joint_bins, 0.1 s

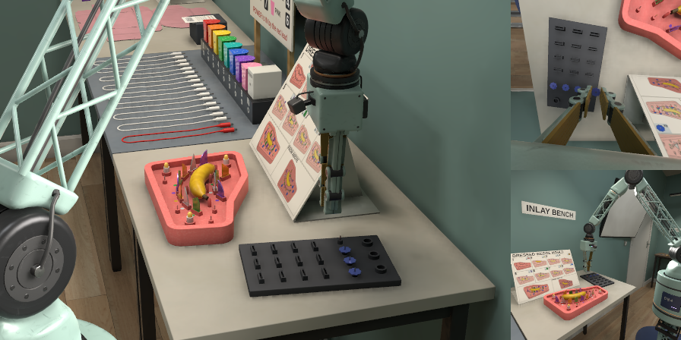R joints 57 35 112 0 33 -140, 414 -597 906, 1 -1 -100, 99 -13 1, 22. Torso joints 76. Base. Camera -959 -50 1653, 87 -25 -42, -28 -96 0

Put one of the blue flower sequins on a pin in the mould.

122 126 129 129 128 133 25 128 128 128 128
